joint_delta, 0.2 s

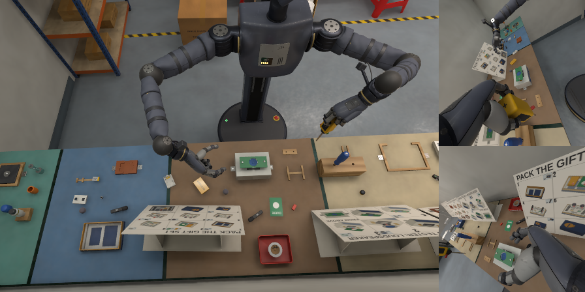R joints 89 62 -91 77 142 -66 24, 560 -254 1053, -41 83 -38, 87 23 -44, 76, tips 15 2 124, 24 92 126, 6 92 125, -10 40 66, -22 39 59. L joints 82 61 -57 113 110 -82 -16, 442 195 1108, -3 1 -100, -32 95 2, 36, tips 12 -21 124, 23 -73 126, 6 -71 126, -10 -43 56, -22 -42 51. Torso joints 678. Base. Camera 934 -242 1961, -43 -1 -91, 4 100 -3

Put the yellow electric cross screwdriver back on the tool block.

R500500500499500499499500t500499500i500500500m500500500r500500500l500500500 L504498496383550432331485t505465488i498521494m499519493r500500500l500500500 B500500500
